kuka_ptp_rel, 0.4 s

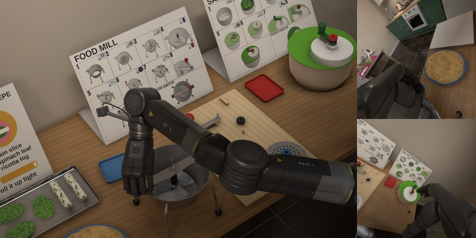R joints 138 14 -70 82 -91 111 -112, 437 -10 442, 0 0 -100, 100 0 0, 96, tips 15 -12 123, 21 106 124, 4 106 125, -13 107 122, -28 104 102. L joints 134 64 -130 47 73 -114 115, 386 712 184, 0 0 -100, 82 -58 0, 20, tips 16 -28 124, 21 -64 125, 3 -61 125, -13 -58 122, -28 -60 109. Torso joints 195. Base. Camera -566 945 1350, 67 -26 -70, -41 -91 -6

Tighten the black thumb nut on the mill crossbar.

R: PTP_REL {A1 -0.06, A2 0.00, A3 -0.04, A4 -0.09, A5 -0.05, A6 -0.05, A7 -0.10}
L: PTP_REL {A1 12.84, A2 15.70, A3 1.96, A4 25.26, A5 -15.58, A6 9.39, A7 -26.18}
L: GRIP(4.2)
L: SET_thumb({thumb_x 0.4, thumb_y -7.8, thumb_z -4.1})
L: SET_index({index_x -0.5, index_y 5.6, index_z -2.6})
L: SET_middle({middle_x 0.6, middle_y 3.1, middle_z -1.4})
L: SET_ring({ring_x 0.0, ring_y 1.9, ring_z 0.0})
L: SET_little({little_x -0.1, little_y 2.0, little_z 0.0})
